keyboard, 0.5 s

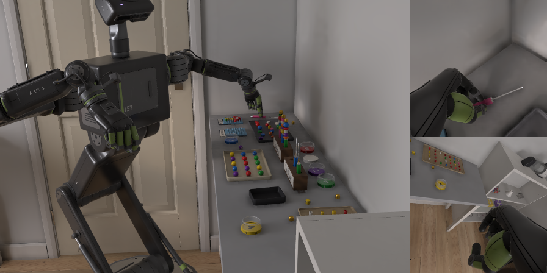R -225 420 1077, 1 100 0, 82 -1 -57, 13, tips 17 27 106, 18 67 107, 7 44 74, -10 40 66, -21 39 60. L 243 642 2089, 23 96 -18, -19 -14 -97, 0, tips 15 -37 124, 16 -57 126, 6 -44 67, -10 -41 60, -22 -40 54. Base. Camera 660, -1 34 94, 100 4 0

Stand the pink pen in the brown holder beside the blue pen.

L> a18 w9 e3 thumb 2 1 1
